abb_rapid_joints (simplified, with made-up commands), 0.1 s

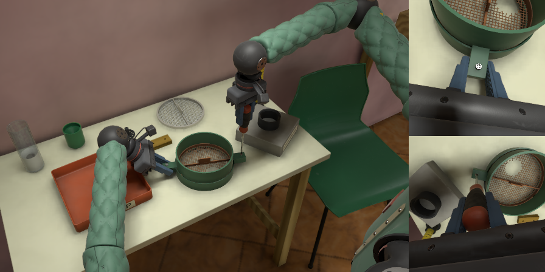R joints 107 44 -91 123 104 -92 -84, 607 -107 197, 1 0 -100, 29 96 0, 28. L joints 71 35 -70 88 118 -91 -81, 774 68 28, -49 -51 -71, -73 69 0, 26. Torso joints 517. Camera 190 665 940, 43 -59 -68, -81 -59 -1
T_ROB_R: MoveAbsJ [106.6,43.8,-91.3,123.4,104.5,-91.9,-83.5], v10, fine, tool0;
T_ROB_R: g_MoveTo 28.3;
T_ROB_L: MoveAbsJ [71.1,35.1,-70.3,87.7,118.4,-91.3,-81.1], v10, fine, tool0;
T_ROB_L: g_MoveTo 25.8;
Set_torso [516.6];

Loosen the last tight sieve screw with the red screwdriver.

T_ROB_R: MoveAbsJ [104.6,43.8,-89.4,123.4,103.9,-93.2,-111.9], v80, fine, tool0;
T_ROB_R: g_MoveTo 0.0;
T_ROB_L: MoveAbsJ [71.1,35.2,-70.3,87.9,118.3,-91.0,-80.9], v10, fine, tool0;
T_ROB_L: g_MoveTo 0.0;
Set_torso [517.8];
